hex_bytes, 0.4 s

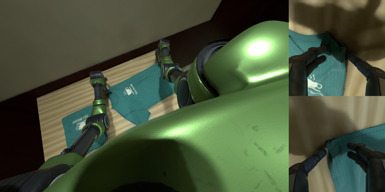R 162 829 701, 13 96 -24, 44 -28 -85, 45, tips 0 -32 146, 12 30 147, -12 30 147. L -344 829 391, 13 96 -24, -44 27 86, 46, tips 0 33 145, 12 -31 147, -12 -31 147. Base. Camera 865, 0 93 36, 100 0 0

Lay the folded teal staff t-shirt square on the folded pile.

8027EB7F3800800800A448008008008007F08048008008007FF8127E9800800800A368007F4806800800800800800800800800800
